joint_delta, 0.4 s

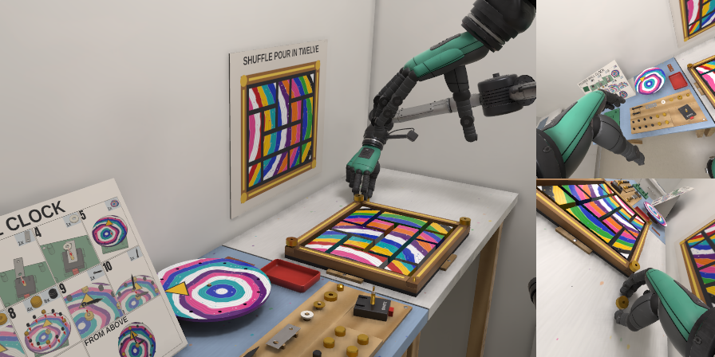R joints 68 51 -79 38 127 -73 -99, 530 -428 15, 0 0 -100, 30 95 0, 34, tips 15 22 124, 24 71 125, 6 71 125, -10 40 66, -22 39 59. L joints 45 82 -2 130 85 -97 40, 377 309 386, 0 0 -100, -100 0 0, 96, tips 15 12 123, 21 -106 124, 4 -106 125, -13 -107 122, -28 -104 102. Torso joints 301. Base. Camera 364 1119 574, 26 -91 -32, -96 -28 1

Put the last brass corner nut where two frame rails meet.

R500500500500500501500491t500504500i500495500m500495500r500500500l500500500 L504499497500499499500500
